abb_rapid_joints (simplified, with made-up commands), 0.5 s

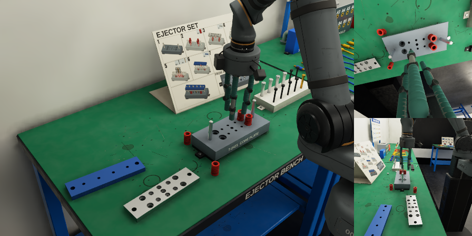R joints 84 24 25 108 -14 55 -63, -26 -490 137, 1 0 -100, -87 -50 0, 44. Torso joints 761. Base. Camera 681 104 722, -52 -64 -56, -78 63 0
MoveAbsJ [83.9,23.7,24.9,107.5,-14.0,55.4,-62.7], v10, fine, tool0;
g_MoveTo 43.8;
Set_torso [760.8];
Set_base [0.0,0.0,0.0];

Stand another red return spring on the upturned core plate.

MoveAbsJ [70.3,26.9,21.0,125.3,-10.0,39.2,-47.3], v300, fine, tool0;
